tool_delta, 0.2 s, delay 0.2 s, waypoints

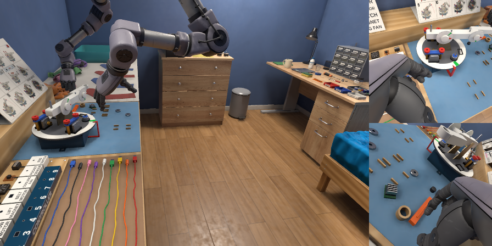R -621 491 1253, -1 100 -2, 36 -2 -93, 19, tips 15 23 125, 23 70 126, 5 43 75, -11 40 66, -27 37 59. L -222 300 766, 23 81 54, 94 -32 9, 96, tips 15 12 123, 26 -105 124, 5 -106 125, -16 -106 122, -40 -102 103. Base. Camera 568, 2 46 89, 100 -5 0

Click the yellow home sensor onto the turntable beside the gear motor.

R446486524497482533499t500500500i500501500m500500500r500500500l500500500 L499500500500500499500 B500500500
